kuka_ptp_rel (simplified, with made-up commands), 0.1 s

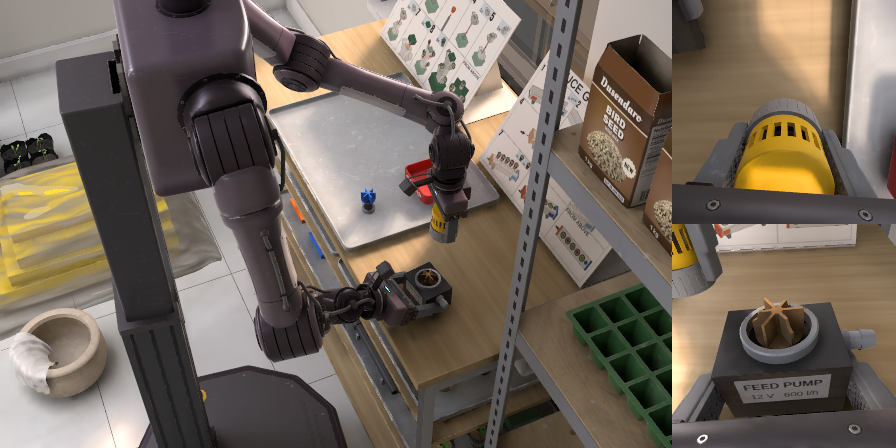R joints 7 24 -82 67 51 -7 -134, 420 -81 27, 89 24 -39, 26 -97 0, 80. L joints 37 4 -44 49 -63 -59 95, 503 44 66, 0 0 -100, 0 100 0, 57. Torso joints 929. Base. Camera -3 -1162 1454, 15 67 -73, 97 -26 -3

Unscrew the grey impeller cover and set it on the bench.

R: GRIP(66.9)
L: PTP_REL {A1 0.01, A2 -0.06, A3 0.00, A4 -0.10, A5 0.01, A6 -0.07, A7 -0.03}
L: GRIP(45.4)
